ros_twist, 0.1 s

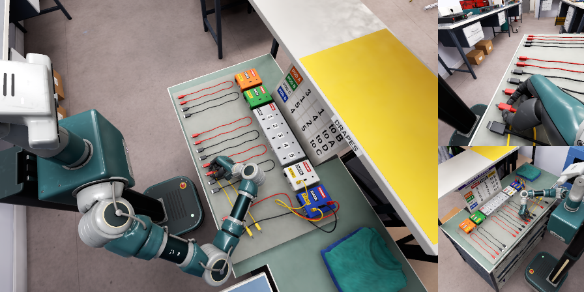R 346 -45 844, -66 0 -75, 1 100 0, 2, tips 17 34 123, 16 57 123, 7 44 69, -9 40 61, -21 39 55. Base. Camera 334 -294 1723, 9 37 -92, 93 -36 -5

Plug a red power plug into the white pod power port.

twist: {linear: {x: 0.000, y: 0.000, z: 0.000}, angular: {x: 0.00, y: 0.00, z: 0.00}}
gripper: {position: 0.000}
thumb: {thumb_x: 0.000, thumb_y: 0.000, thumb_z: 0.000}
index: {index_x: 0.008, index_y: -0.009, index_z: -0.002}
middle: {middle_x: 0.000, middle_y: 0.001, middle_z: -0.010}
ring: {ring_x: 0.000, ring_y: 0.000, ring_z: 0.000}
little: {little_x: 0.000, little_y: 0.000, little_z: 0.000}
cmd_vel: {linear: {x: 0.000, y: 0.000}, angular: {z: 0.00}}
